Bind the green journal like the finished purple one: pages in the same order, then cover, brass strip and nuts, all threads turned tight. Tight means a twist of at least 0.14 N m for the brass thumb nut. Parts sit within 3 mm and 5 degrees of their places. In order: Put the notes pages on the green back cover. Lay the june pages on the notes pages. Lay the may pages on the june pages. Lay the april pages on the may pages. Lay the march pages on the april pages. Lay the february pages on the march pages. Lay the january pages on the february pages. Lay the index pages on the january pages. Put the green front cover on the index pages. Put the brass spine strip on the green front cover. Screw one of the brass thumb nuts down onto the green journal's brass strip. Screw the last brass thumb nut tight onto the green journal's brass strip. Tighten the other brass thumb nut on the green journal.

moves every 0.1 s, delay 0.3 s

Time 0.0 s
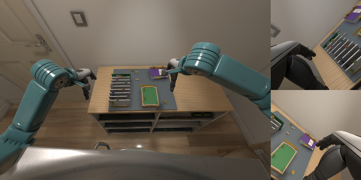C556 R540599328500600500506500600096t515488623i521606624m504606625e604571278 L445609325500600500494500400096t515512623i521394624m504394625e401601257 E503555

hold
B504501505
B513502519
B525504537
B534506551
B540507559
B541508561
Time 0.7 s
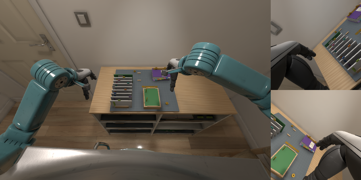C555 R539599329500600500506500600096t515488623i521606624m504606625e604571279 L445609325500600501494501400096t515512623i521394624m504394625e401601258 E503555

B537507556
B529505544
B519503528
hold
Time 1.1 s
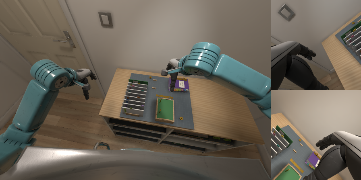C556 R540599328500600500506500600096t515488623i521606624m504606625e604571277 L445609325500600500494500400096t515512623i521394624m504394625e401601256 E503555

hold
B500500500
R500502500e498506499 L500502500
R499510503e495519499 L499510503e501509500
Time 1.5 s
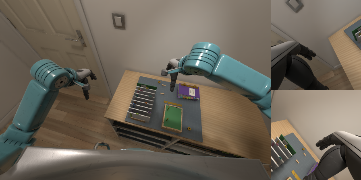C556 R540599328500600500506500600096t515488623i521606624m504606625e604571277 L445609325500600500494500400096t515512623i521394624m504394625e401601256 E503555

R500517501e493531498 L500517501e501518501
R500522498500500500500e493537498 L501522498e501523500
R500527499e493539497 L500526499e501524497
R500526501e494536497 L499526501e500523498
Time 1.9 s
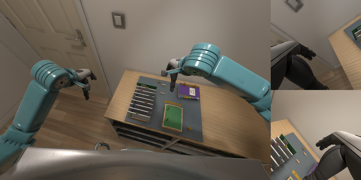C556 R540599328500600500506500600096t515488623i521606624m504606625e603575276 L445610324500600500494500400096t515512623i521394624m504394625e401601256 E503555

R500523501e494533499 L500524501e500522500
R500521500e495530501 L500520500500500500500e501522502
R500522500e495530500 L500521500e501523501
R500520500e494530501 L500520500e501522502
